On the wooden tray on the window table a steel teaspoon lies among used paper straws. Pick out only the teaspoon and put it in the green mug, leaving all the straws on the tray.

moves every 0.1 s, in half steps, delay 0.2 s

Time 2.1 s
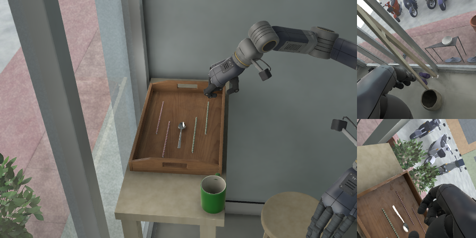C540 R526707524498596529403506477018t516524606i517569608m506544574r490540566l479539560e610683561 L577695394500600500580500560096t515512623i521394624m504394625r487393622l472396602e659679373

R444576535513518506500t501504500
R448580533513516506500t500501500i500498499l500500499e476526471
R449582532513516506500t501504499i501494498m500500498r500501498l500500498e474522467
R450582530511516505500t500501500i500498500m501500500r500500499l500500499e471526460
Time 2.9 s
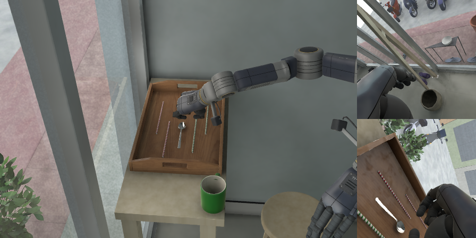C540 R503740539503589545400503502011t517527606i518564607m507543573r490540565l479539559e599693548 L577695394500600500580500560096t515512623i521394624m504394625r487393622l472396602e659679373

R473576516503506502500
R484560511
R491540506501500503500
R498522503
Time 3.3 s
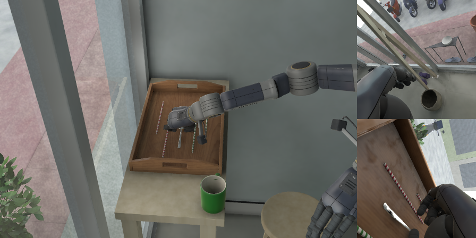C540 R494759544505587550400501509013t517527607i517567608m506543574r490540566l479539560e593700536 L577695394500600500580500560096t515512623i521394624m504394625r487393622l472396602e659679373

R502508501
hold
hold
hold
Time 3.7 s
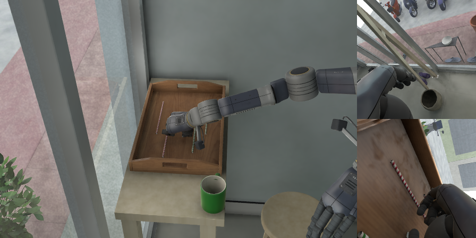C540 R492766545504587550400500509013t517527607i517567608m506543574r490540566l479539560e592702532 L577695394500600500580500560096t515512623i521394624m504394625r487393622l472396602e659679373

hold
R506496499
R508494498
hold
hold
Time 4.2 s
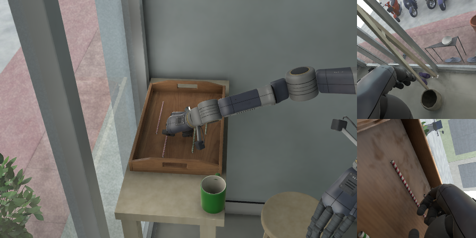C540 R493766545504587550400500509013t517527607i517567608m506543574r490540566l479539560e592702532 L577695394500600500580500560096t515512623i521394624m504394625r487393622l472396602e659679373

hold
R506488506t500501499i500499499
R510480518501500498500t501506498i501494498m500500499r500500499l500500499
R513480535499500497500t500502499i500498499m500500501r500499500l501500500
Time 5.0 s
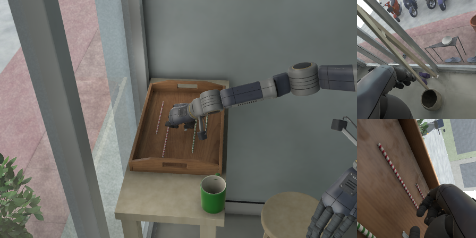C540 R495762554506587550400502509006t518532605i518562606m506543573r490540565l479539559e595701538 L577695394500600500580500560096t515512623i521394624m504394625r487393622l472396602e659679373

R517504551t500499501i500501501m500500501
R514506537499500497500t500499501
R509508523
R507504512
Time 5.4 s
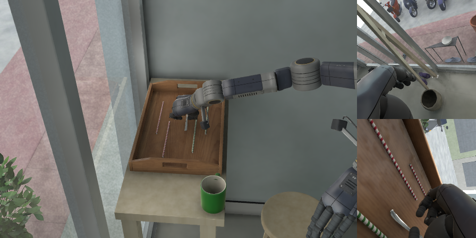C540 R499763566509586550401505509008t518530606i518564608m506543574r490540566l478539559e597700542 L577695394500600500580500560096t515512623i521394624m504394625r487393622l472396602e659679373

hold
hold
hold
R504508498500498500500
R502520497
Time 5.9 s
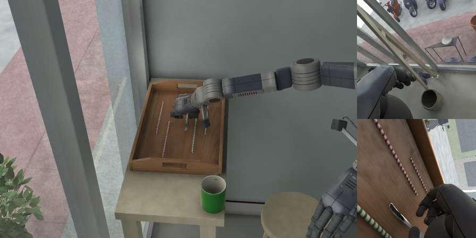C540 R499764568509586549401505509008t518530607i518564608m506543574r490540566l478539559e598701543 L577695394500600500580500560096t515512623i521394624m504394625r487393622l472396602e659679373

R504522498
R503516499
R503510499
R504506498
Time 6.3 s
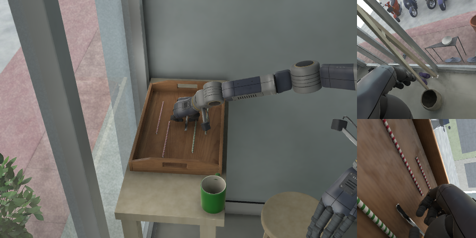C540 R499768568509586549400506508008t518530607i518564608m506543574r490540566l478539559e597702541 L577695394500600500580500560096t515512623i521394624m504394625r487393622l472396602e659679373

R506504499
hold
hold
R506502499500500500500
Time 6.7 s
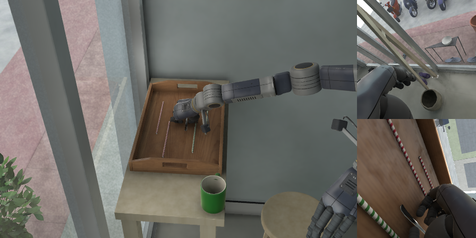C540 R499769568508586550400505508008t518530607i518564607m506543574r490540566l478539559e597703540 L577695394500600500580500560096t515512623i521394624m504394625r487393622l472396602e659679373

Ri499500501
hold
hold
hold
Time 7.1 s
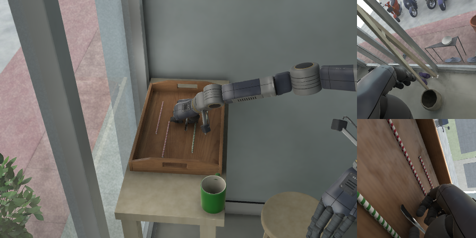C540 R499769568508586550400505508008t518530607i518564607m506543574r490540566l478539559e597703540 L577695394500600500580500560096t515512623i521394624m504394625r487393622l472396602e659679373

hold
Ri500501501 L503498499
Rt500504500i500496501
Rt500505500
Ri501495500
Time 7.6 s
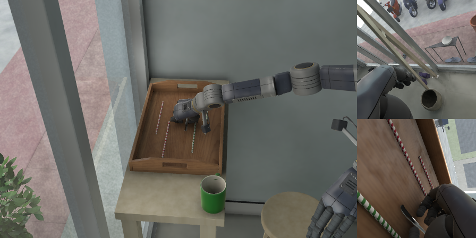C540 R499769568508586550400505508008t518530607i518564608m506543574r490540566l478539559e597703540 L577695394500600500580500560096t515512623i521394624m504394625r487393622l472396602e659679373

Ri501495500
Rt500501500i501495500
Rt500501500i501495500
Rt500502500i500495500
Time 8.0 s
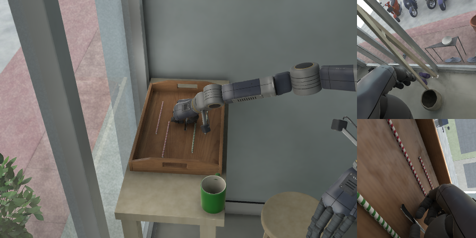C540 R499769568508586550400505508001t518535607i518560608m506543574r490540566l478539559e597703540 L577695394500600500580500560096t515512623i521394624m504394625r487393622l472396602e659679373

Rt500503500i500495500
Rt500498499i499500500
Rt501505496i501495497m500500499r500500499l501500499
Rt501512493i502489493m500500497r500500497l501500497
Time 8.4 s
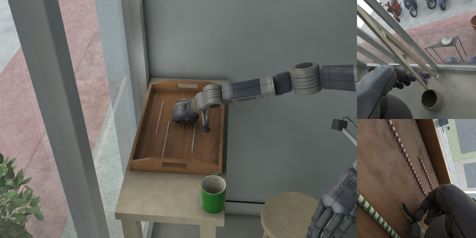C540 R499769568508586550400505508000t518536607i519555608m506543574r490540566l478539559e597703540 L577695394500600500580500560096t515512623i521394624m504394625r487393622l472396602e659679373

Rt502517490i503485490
Rt502515491m500500497r500500497
R506496499t502513493i501486492m500500497r500500497l501501498
R506486499t502510495i501489494m500500497l501501498
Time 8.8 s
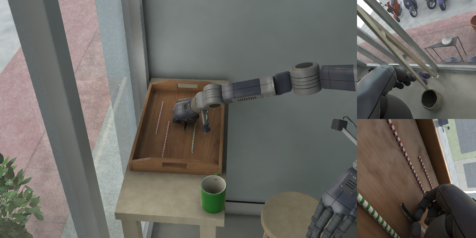C540 R499769568508586550400505508000t518538605i520554607m506543572r490540564l479539558e597703540 L577695394500600500580500560096t515512623i521394624m504394625r487393622l472396602e659679373

R506470499t502507497i501492496m500500497r500500497l500500498
R506458499t502504498i501495497m500500497l500500498
R506446494t501501500i500498499r500501498l500501498
R505440489m500501499l500501500
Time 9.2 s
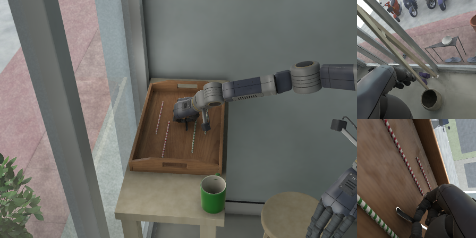C540 R499766568509587549400505508000t517538605i520553607m506543568r490540561l479540555e598702542 L577695394500600500580500560096t515512623i521394624m504394625r487393622l472396602e659679373

R505448489m500501501r500501500
R505458492i500498498r499501501
R505476496e498484503
hold
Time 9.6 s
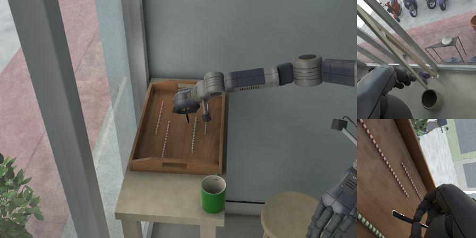C540 R500755566508586550400505508000t517538606i520553608m506544567r490541559l479541554e599698546 L577695394500600500580500560096t515512623i521394624m504394625r487393622l472396602e659679373

hold
Rt501503499i500496498l500499501
R503496495
R505484484494502501500
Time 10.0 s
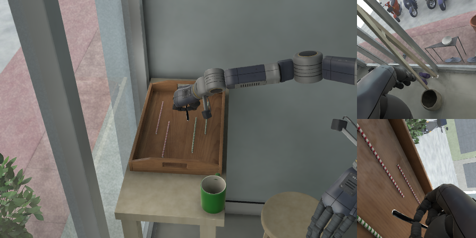C540 R500752566509586550400505508000t517538606i519553607m506544568r490541560l478541554e599696547 L577695394500600500580500560096t515512623i521394624m504394625r487393622l472396602e659679373

R509470470487502501500
R517458451478504500500
R520452435471506501500
R522448421467508503500r500500501
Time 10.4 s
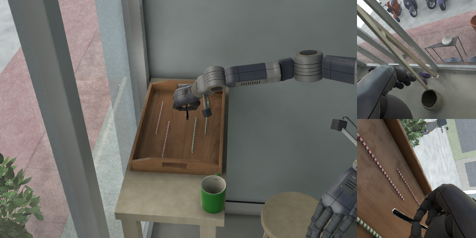C540 R500750562508589545400505509000t517538606i519553607m506544568r490541560l478540555e600696548 L577695394500600500580500560096t515512623i521394624m504394625r487393622l472396602e659679373

R524450414466508502500m500499501e501492506
R525454409466508502500e501494503
R526458407466508502500m500500502e498500499
R526464407465506499500r500500501l501500501e497508493
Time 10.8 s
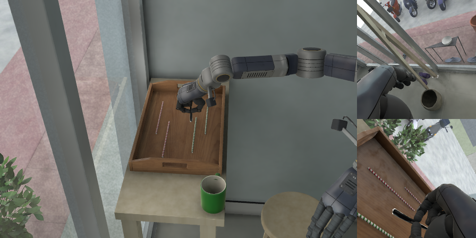C540 R504739544509597522401506512000t517538606i519553608m506544568r490541561l478540555e602694551 L577695394500600500580500560096t515512623i521394624m504394625r487393622l472396602e659679373

R526466407465506499500e495508492
R525468405467508500500m500500501
R526470403468508501500
R526474403467506503500
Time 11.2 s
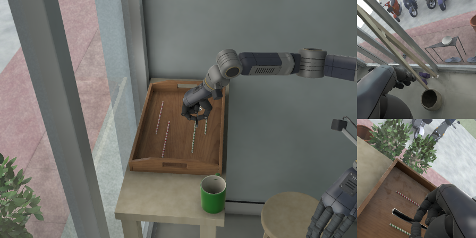C540 R509731522508600496402509516000t517538606i519553608m507544569r490541562l478540556e602695551 L577695394500600500580500560096t515512623i521394624m504394625r487393622l472396602e659679373

R526478403468506501500m500500499r500500499l500500499e495520485
R526480403468506501500e493518481
R526484403468506501500e493526477
R524488411473506502500e493526477
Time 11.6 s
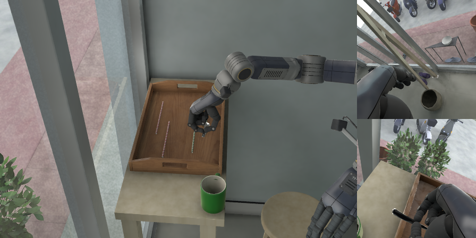C540 R514726500506596471402511519000t517538606i519553608m507544570r490541562l479540556e602700548 L577695394500600500580500560096t515512623i521394624m504394625r487393622l472396602e659679373

R521492423478504500500e494520480
R517494444483504501500
R512498463490502501500
R507498481494500501500
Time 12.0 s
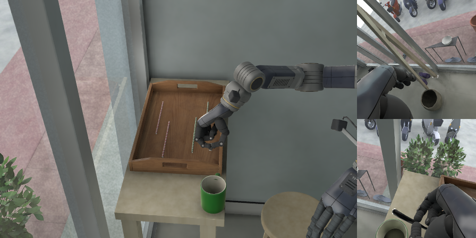C540 R518723479503588452403515520000t517538606i519553608m507544569r490541561l478540555e600705544 L577695394500600500580500560096t515512623i521394624m504394625r487393622l472396602e659679373

hold
R503498502
hold
hold
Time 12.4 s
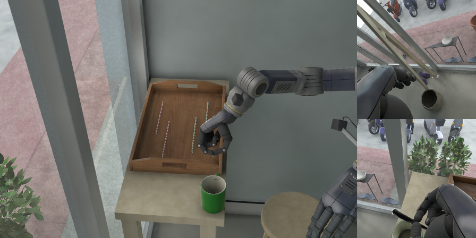C540 R520723474502585447403515521000t517538606i519553608m507544569r490541561l478540555e600707542 L577695394500600500580500560096t515512623i521394624m504394625r487393622l472396602e659679373

hold
R502498482494500501500
R501500465488500504500
R499506450483498508500
R499516442480498509500
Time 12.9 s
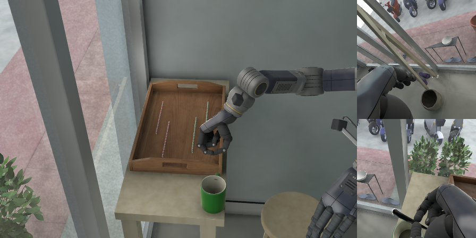C540 R520723472502584446403515520000t517538606i519553608m507544569r490541561l478540555e600708542 L577695394500600500580500560096t515512623i521394624m504394625r487393622l472396602e659679373

R499538450481500507500
R499556464487500506500e516538482
R504560483e517530492
R504552500
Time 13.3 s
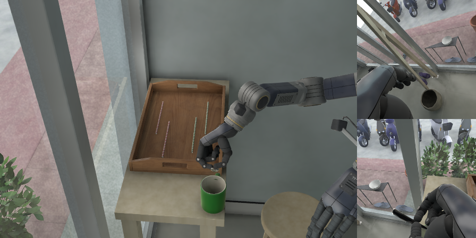C540 R518727461498576435402513518000t517538606i519553608m507544569r490541561l478540555e602715537 L577695394500600500580500560096t515512623i521394624m504394625r487393622l472396602e659679373

R503540507
R503530507
R504526505
R504522505
